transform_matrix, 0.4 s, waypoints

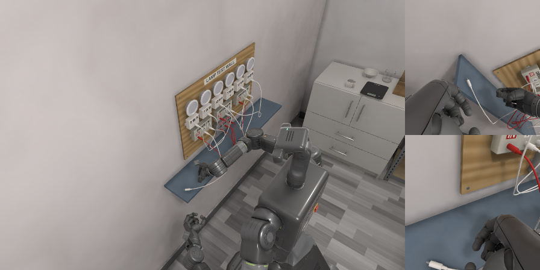R 481 18 972, 29 37 -88, 64 -76 -11, 9, tips 18 30 106, 18 64 108, 6 44 74, -10 40 66, -22 39 60. L 317 199 1008, 7 -100 -6, -94 -8 33, 9, tips 17 -30 106, 17 -64 108, 6 -43 74, -10 -40 66, -21 -38 59. Base. Camera -169 691 2149, 49 -55 -68, -78 -63 -5
right matrix: 0.712 0.641 0.287 0.481 0.533 -0.760 0.373 0.018 0.457 -0.113 -0.882 0.972; gripper: 0.009; thumb: 0.018 0.030 0.106; index: 0.018 0.064 0.108; middle: 0.006 0.044 0.074; ring: -0.010 0.040 0.066; little: -0.022 0.039 0.060
left matrix: 0.329 -0.942 0.066 0.317 -0.031 -0.080 -0.996 0.199 0.944 0.326 -0.056 1.008; gripper: 0.009; thumb: 0.017 -0.030 0.106; index: 0.017 -0.064 0.108; middle: 0.006 -0.043 0.074; ring: -0.010 -0.040 0.066; little: -0.021 -0.038 0.059
base: 0.000 0.000 0.000

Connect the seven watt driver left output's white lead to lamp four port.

right matrix: 0.653 0.697 0.298 0.524 0.632 -0.717 0.293 0.066 0.418 -0.003 -0.909 0.872; index: 0.017 0.064 0.107; little: -0.021 0.039 0.060
left matrix: 0.329 -0.942 0.066 0.316 -0.032 -0.081 -0.996 0.199 0.944 0.325 -0.057 1.008; thumb: 0.017 -0.031 0.106; index: 0.018 -0.065 0.108; middle: 0.006 -0.044 0.073; little: -0.021 -0.039 0.059
